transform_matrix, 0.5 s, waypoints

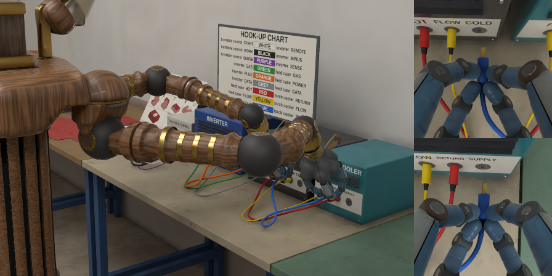R 802 -424 117, 53 3 -85, -57 -73 -38, 10, tips 0 -19 178, 18 2 179, 5 10 173, -10 -6 174. L 801 -199 119, 55 2 -83, 61 -69 39, 13, tips 0 20 179, 21 3 180, 5 -13 176, -10 4 173. Base. Camera -654 -1709 821, 58 77 -26, 80 -60 1
right matrix: 0.632 -0.568 0.526 0.802 -0.682 -0.731 0.031 -0.424 0.367 -0.379 -0.850 0.117; gripper: 0.010; thumb: 0.000 -0.019 0.178; index: 0.018 0.002 0.179; middle: 0.005 0.010 0.173; ring: -0.010 -0.006 0.174
left matrix: 0.566 0.611 0.553 0.801 0.723 -0.691 0.024 -0.199 0.397 0.386 -0.833 0.119; gripper: 0.013; thumb: 0.000 0.020 0.179; index: 0.021 0.003 0.180; middle: 0.005 -0.013 0.176; ring: -0.010 0.004 0.173
base: 0.000 0.000 0.000

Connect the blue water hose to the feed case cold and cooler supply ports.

right matrix: 0.629 -0.566 0.533 0.830 -0.682 -0.731 0.028 -0.420 0.373 -0.381 -0.846 0.071; gripper: 0.000; thumb: 0.000 -0.017 0.177; index: 0.010 0.000 0.175; middle: -0.002 -0.002 0.165; ring: 0.003 0.002 0.166
left matrix: 0.568 0.609 0.554 0.831 0.721 -0.692 0.021 -0.189 0.396 0.388 -0.832 0.071; gripper: 0.000; index: 0.020 0.006 0.180; middle: -0.002 -0.005 0.171; ring: 0.001 -0.002 0.166
base: 0.001 0.000 0.000
